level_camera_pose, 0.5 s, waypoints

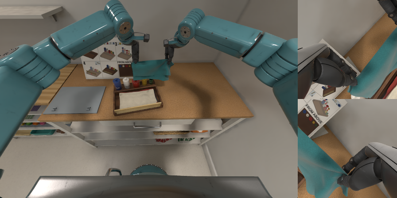R 110 306 511, 1 100 1, -21 0 98, 0, tips 16 37 125, 23 49 125, 3 45 125. L -68 283 488, 1 100 1, -7 1 -100, 0, tips 16 -38 126, 22 -50 126, 3 -45 125. Base. Head 0 52. Camera 1358, 0 79 62, 100 0 0
R527576378501600501479500598000t500500500i500500500m500500500 L483571372501600501493501400000t500500500i500500500m500500500 B500500500 E500500

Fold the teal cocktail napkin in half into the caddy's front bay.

R528577378500600500479500598000t502527489i496483492m502493496 L483571372500600501493501400000t502467486i497519491m502507496 B492507500 E499500
